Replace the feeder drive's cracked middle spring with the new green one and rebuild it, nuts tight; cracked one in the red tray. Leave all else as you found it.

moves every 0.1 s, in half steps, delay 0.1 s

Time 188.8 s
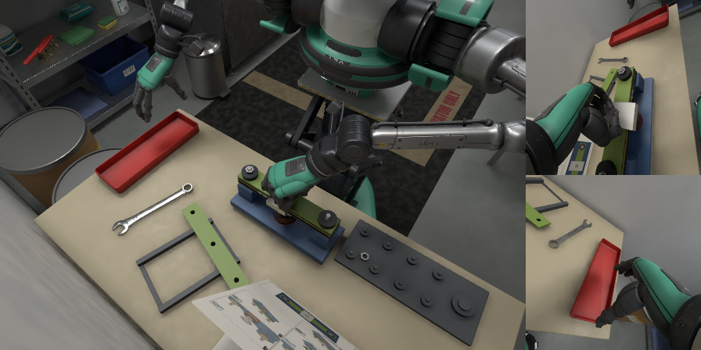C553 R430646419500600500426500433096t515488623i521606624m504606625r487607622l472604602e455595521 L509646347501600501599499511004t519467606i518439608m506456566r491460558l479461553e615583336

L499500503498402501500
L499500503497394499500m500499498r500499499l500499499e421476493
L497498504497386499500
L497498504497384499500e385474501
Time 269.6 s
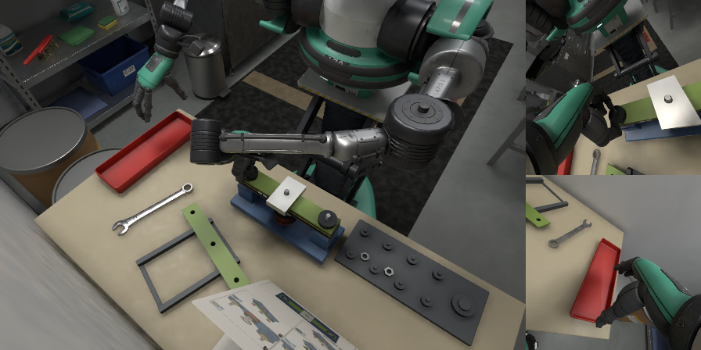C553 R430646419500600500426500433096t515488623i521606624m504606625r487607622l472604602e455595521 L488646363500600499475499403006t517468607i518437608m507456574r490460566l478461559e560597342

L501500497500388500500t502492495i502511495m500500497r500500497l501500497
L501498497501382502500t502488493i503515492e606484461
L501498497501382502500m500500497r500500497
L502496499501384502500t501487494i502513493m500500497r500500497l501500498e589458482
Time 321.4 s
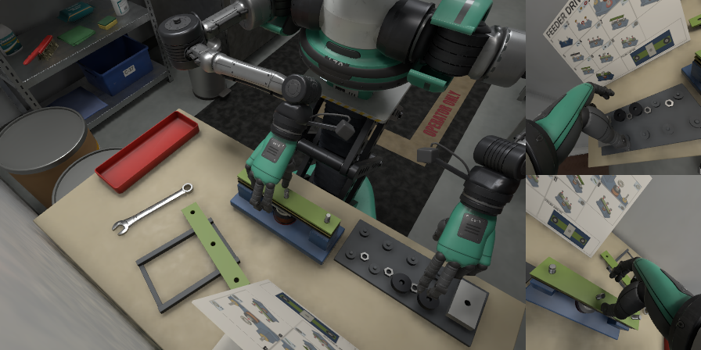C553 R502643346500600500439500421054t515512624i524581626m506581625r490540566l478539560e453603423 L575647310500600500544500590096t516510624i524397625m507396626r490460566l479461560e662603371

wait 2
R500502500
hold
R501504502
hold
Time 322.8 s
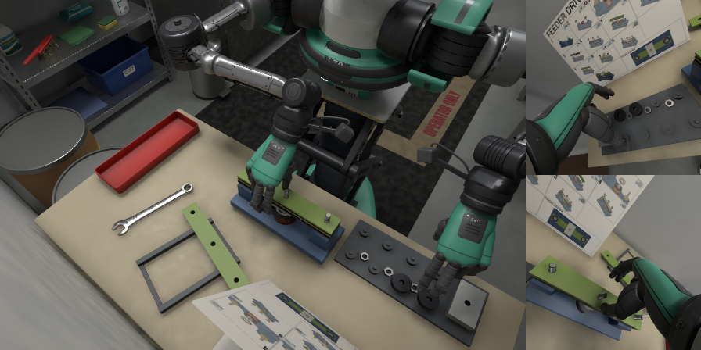C553 R502645346500600500439500421054t515512624i524581626m506581625r490540566l478539560e453604423 L575646310500600500544500590096t516510624i524397625m507396626r490460566l479461560e662603371

R500500500
Rt500501500
hold
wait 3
R517496508
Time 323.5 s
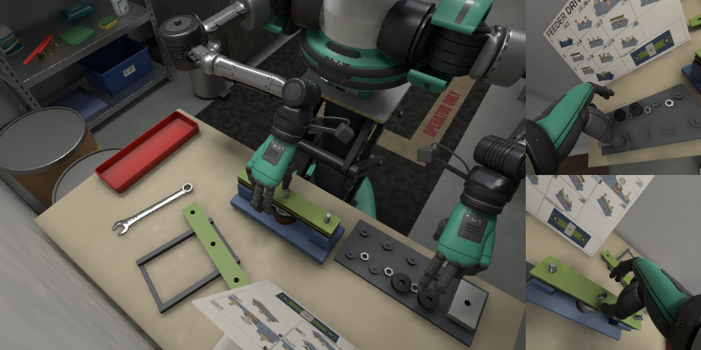C553 R502645346500600500439500421054t515512624i524581626m506581625r490540566l478539560e453604423 L575646310500600500544500590096t516510624i524397625m507396626r490460566l479461560e662603371

R533494513
R532506511
R521520508
R511518504
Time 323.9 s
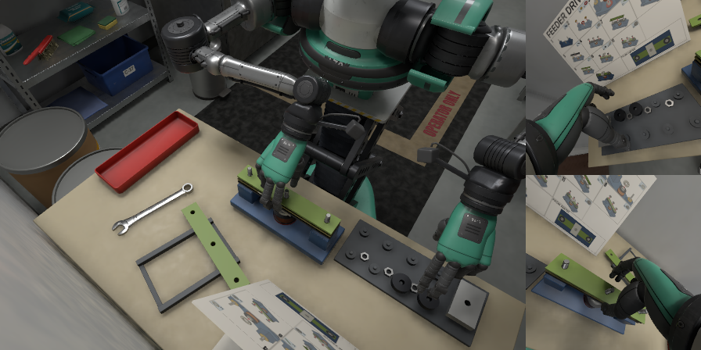C553 R508647348500600500439500421053t515513624i524581626m506581625r490540566l478539560e456604421 L575646310500600500544500590096t516510624i524397625m507396626r490460566l479461560e662603371

R503506501
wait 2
Rt500503500i500497500m500497500
Rt500505500i500495500m500495500
Rt500505500i500495500
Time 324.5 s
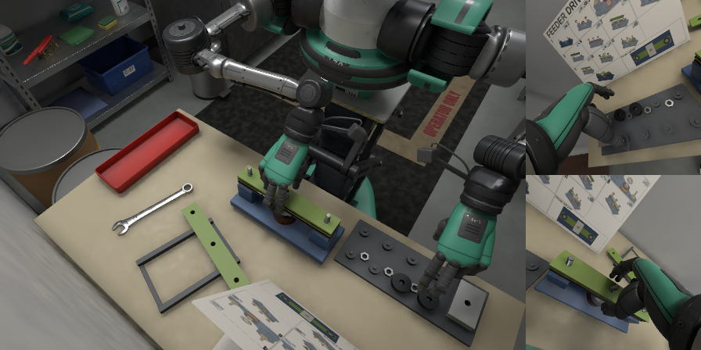C553 R508648348500600500439500421051t515514624i524579626m506580625r490540566l478539560e456605421 L575646310500600500544500590096t516510624i524397625m507396626r490460566l479461560e662603371

Rt500504500i500494500m500495500
Rt500504500i500494500m500495500
Rt500504500i500494500m500495500
Rt500504500i500499500m500495500
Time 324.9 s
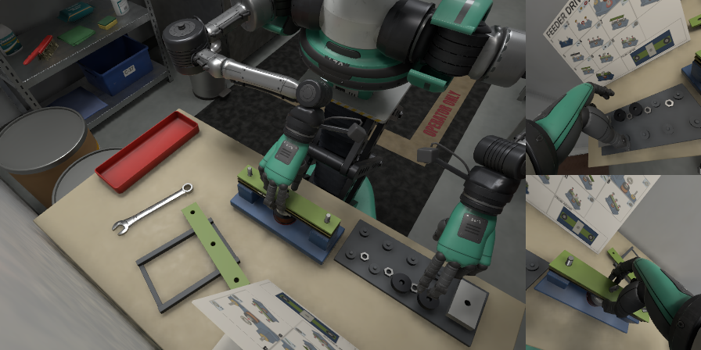C553 R508647348500600500439500421039t515519624i524573626m506574625r490540566l478539560e456605421 L575646310500600500544500590096t516510624i524397625m507396626r490460566l479461560e662603371

Rt500504500m501500500
Rt500505499i499495499m500497499r500500499l500500499
Rt501511498i499491498m500494498r500500497l501500497
Rt501516496i499488497m499490497
Rm500491497r500500497l501501497
Rt501517496i499489498m500491497r500500497l501501497
Rr500500497
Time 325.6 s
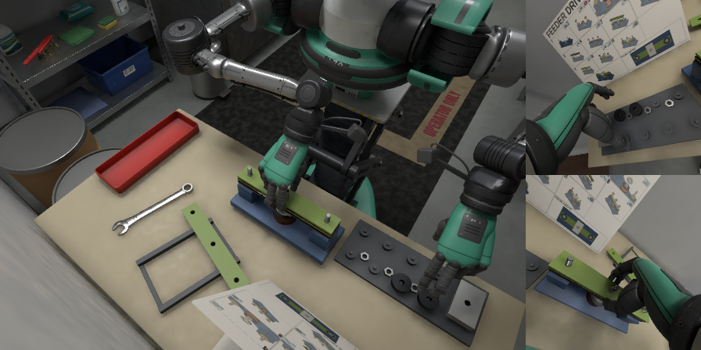C553 R508648348500600500439500421035t515522624i524571625m506572625r490540563l479539557e456605421 L575647310500600500544500590096t516510624i524397625m507396626r490460566l479461560e662603371

Rr500500497l500500498
Rr500500497l500500498
R501494502
R501490502r500501498l500501498
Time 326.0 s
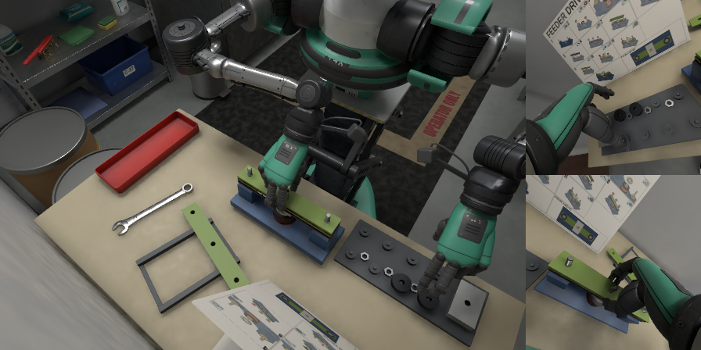C553 R508648348500600500439500421035t515522624i524571626m506572625r490540559l479540554e456605421 L575647310500600500544500590096t516510624i524397625m507396626r490460566l479461560e662603371

R500486500
R500486500
R500486500r500501498l500501499
R501488502
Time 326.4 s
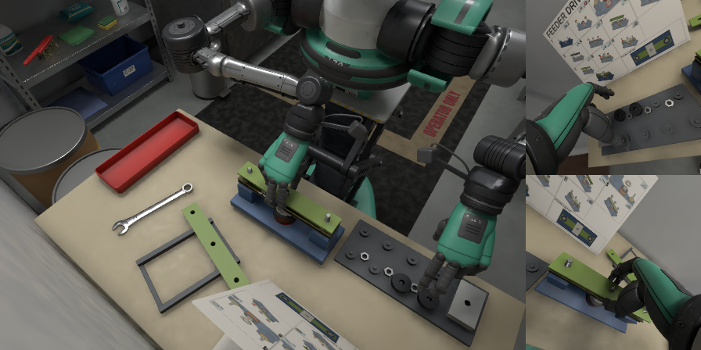C553 R508645348500600500439500421035t515521624i524571626m506571625r490541558l479541552e456604421 L575646310500600500544500590096t516510624i524397625m507396626r490460566l479461560e662603371

R501488502
R500486500r499502499
R500484500
R501486502
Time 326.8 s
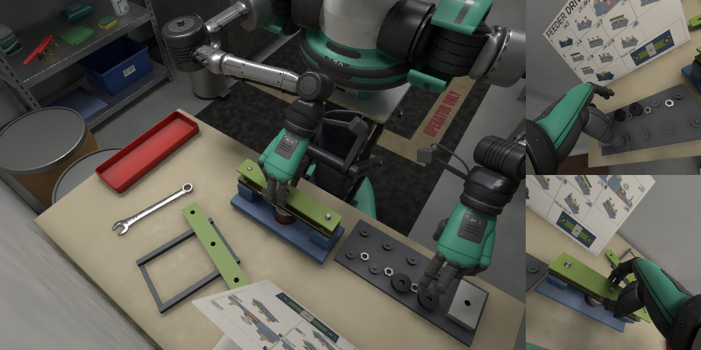C553 R508643348500600500439500421035t515521624i524571626m506571625r490542556l478542551e456602420 L575647310500600500544500590096t516510624i524397625m507396626r490460566l479461560e662603371

R501486502
R500486500
R500486500
R500488500
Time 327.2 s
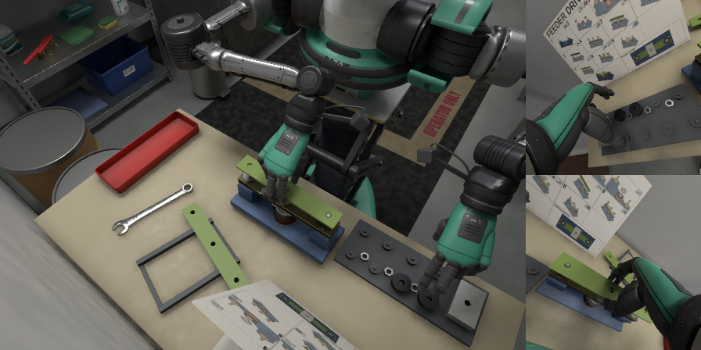C553 R508640348500600500439500421035t515521624i524571626m506571625r490543556l478542551e456601420 L575647310500600500544500590096t516510624i524397625m507396626r490460566l479461560e662603371

R500488500
R500488500
R500486500
R501486502
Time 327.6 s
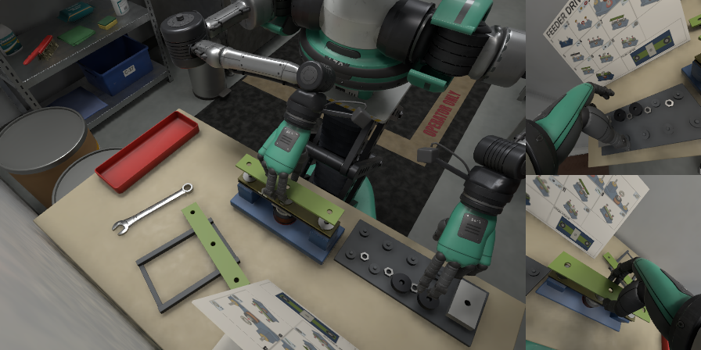C553 R508638348500600500439500421035t515521624i524571626m506571625r490543556l478542551e456600420 L575646310500600500544500590096t516510624i524397625m507396626r490460566l479461560e662603371

R501486502
R500488500
R500492500
hold
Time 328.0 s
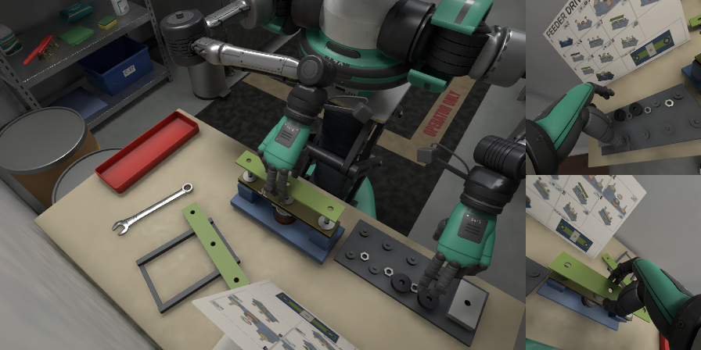C553 R508635348500600500439500421035t515521624i524571626m506571625r490543556l478542551e456599420 L575646310500600500544500590096t516510624i524397625m507396626r490460566l479461560e662603371

hold
hold
R471498494501504502500
R440498486501508502500
R413498479500514500500
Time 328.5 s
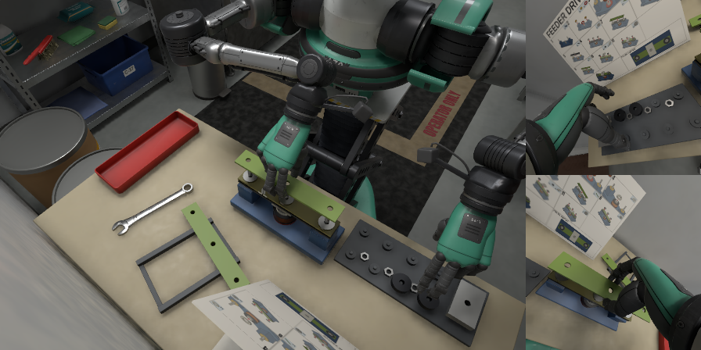C553 R505635347500600500438500422035t515521624i524571626m506571625r490543556l478542551e454598422 L575647310500600500544500590096t516510624i524397625m507396626r490460566l479461560e662603371

R400500476500516500500
R392498474500516500500
R392498474500516500500e481506525
R393500471498518501500t502517496m499492498
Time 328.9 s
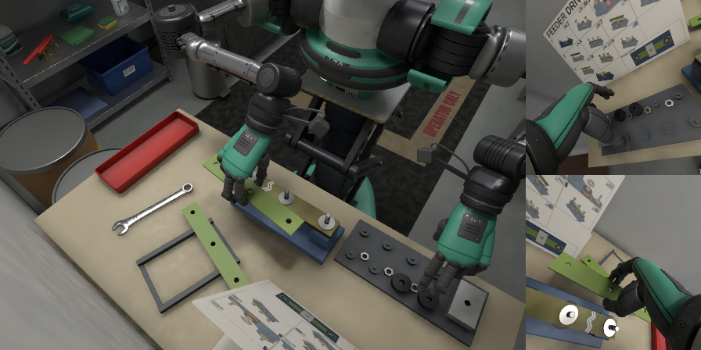C553 R487635343500600501431500428035t515521624i524571626m506571625r490543556l478542551e450598427 L575646310500600500544500590096t516510624i524397625m507396626r490460566l479461560e662603371

R398510466498518501500
R412528455498514501500
R427552444500510500500
R441566435500508500500
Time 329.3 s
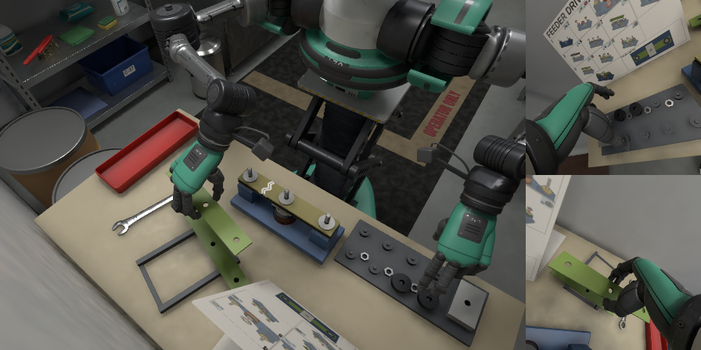C553 R463639334500600500422501437035t515521624i524571626m506571625r490543556l478542551e450601427 L575646310500600500544500590096t516510624i524397625m507396626r490460566l479461560e662603371

R447570434498508501500
R454572440496506502500
R463572449498506501500
R478566468
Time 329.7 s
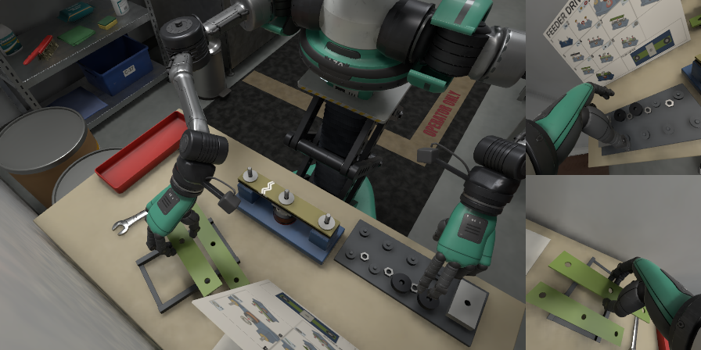C553 R452654321501600501419501441035t515521624i524571626m506571625r490543556l478542551e457606419 L575647310500600500544500590096t516510624i524397625m507396626r490460566l479461560e662603371

R494554487
R504530498
R503510501
R502500499498500501500
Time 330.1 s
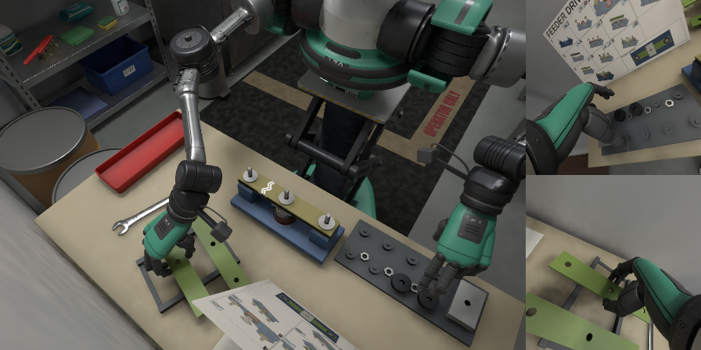C553 R450663319500600501418501442035t515521624i524571626m506571625r490543556l478542551e459609418 L575647310500600500544500590096t516510624i524397625m507396626r490460566l479461560e662603371

hold
hold
hold
R501498502
R502502504
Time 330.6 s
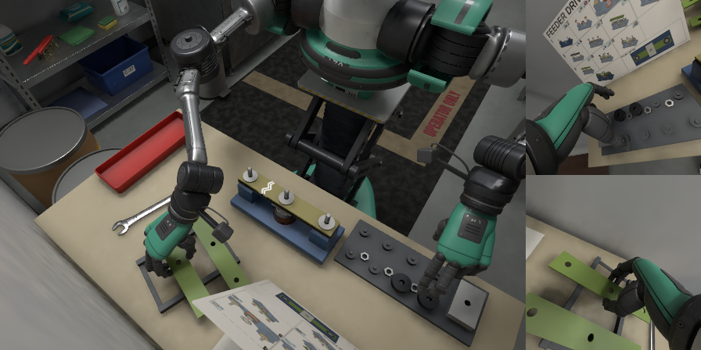C553 R450664318500600500418500442035t515521624i524571626m506571625r490543556l478542551e459609418 L575647310500600500544500590096t516510624i524397625m507396626r490460566l479461560e662603371

R500506504500502500500
R500510504
R501510506
R501510506
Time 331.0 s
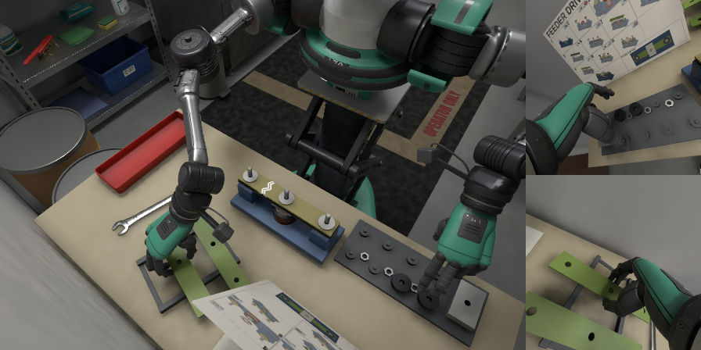C553 R450665319500600500418500443035t515521624i524571626m506571625r490543556l478542551e459610419 L575647310500600500544500590096t516510624i524397625m507396626r490460566l479461560e662603371

R500508504
R501506502
R501506502
hold
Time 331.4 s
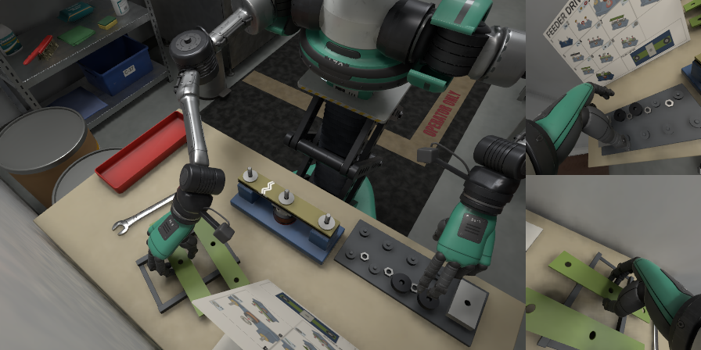C553 R450667320500600500418500443035t515521624i524571626m506571625r490543556l478542551e458611419 L575646310500600500544500590096t516510624i524397625m507396626r490460566l479461560e662603371

R500504500
R500502500
R500504500
R500502500
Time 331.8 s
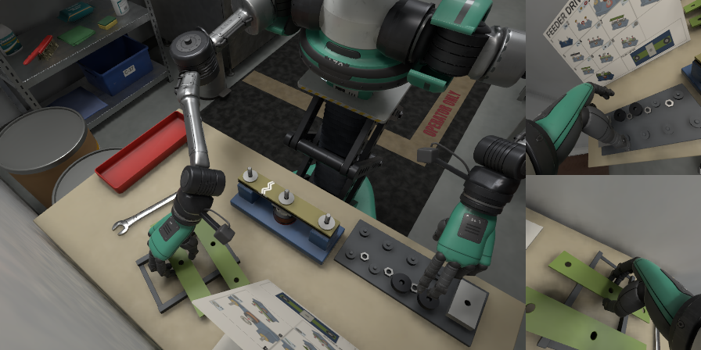C553 R451668320500600500418500443035t515521624i524571626m506571625r490543556l478542551e459611419 L575647310500600500544500590096t516510624i524397625m507396626r490460566l479461560e662603371

R501502502
R501502502
R500504500
R500504500
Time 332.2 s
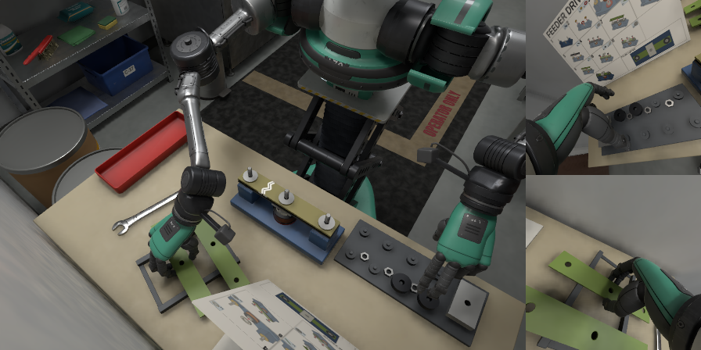C553 R451669320500600500418500443035t515521624i524571626m506571625r490543556l478542551e459612419 L575646310500600500544500590096t516510624i524397625m507396626r490460566l479461560e662603371

R500504500
R500498500
hold
hold
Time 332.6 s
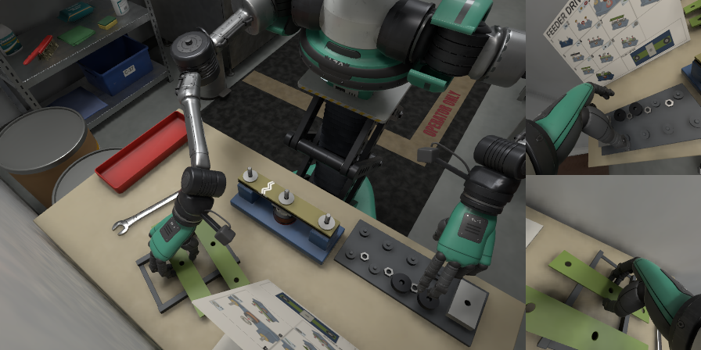C553 R451669320500600500418500443035t515521624i524571626m506571625r490543556l478542551e459612419 L575647310500600500544500590096t516510624i524397625m507396626r490460566l479461560e662603371

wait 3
Li499500500m500501500
Li497499500m499517498
Lt499501500i494498499m498544485
Lt500502500i493498499m499555461
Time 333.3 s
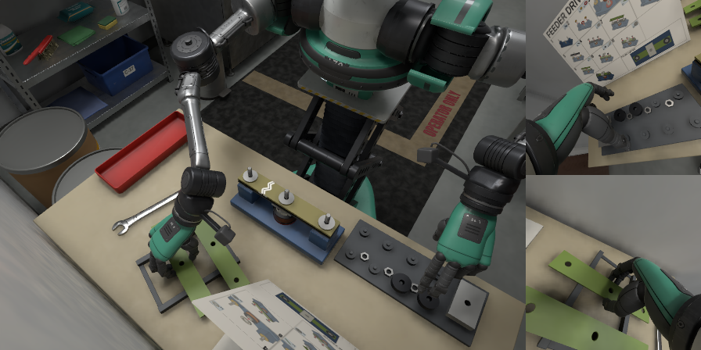C553 R451669320500600500418500443035t515521624i524571626m506571625r490543556l478542551e459612419 L575646310500600500544500590089t515510624i521397625m505416623r490460566l479461560e662603371

Rt500517496 Lm501540454
Lm501517465
Lt500501500
Li499499500m500501495
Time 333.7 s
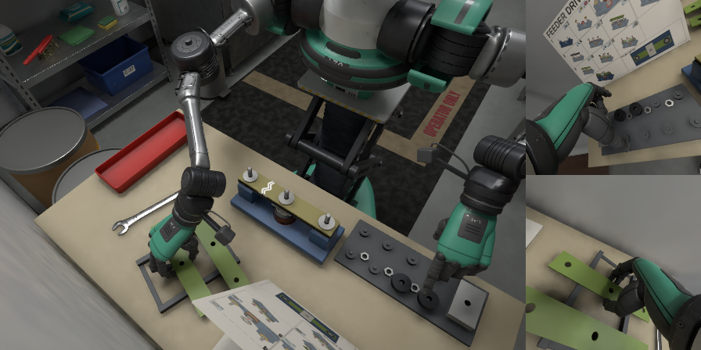C553 R451669320500600500418500443035t515521624i524571626m506571625r490543556l478542551e459612419 L575646310500600500544500590071t516512623i516395624m506456577r490460566l479461560e662603371

hold
hold
Rt501509499i500495499m500496499 L478490510501494502500t500490501i500505501
Rt501500500i500500501m500499500 L457482522500488504500t500489501i500510501
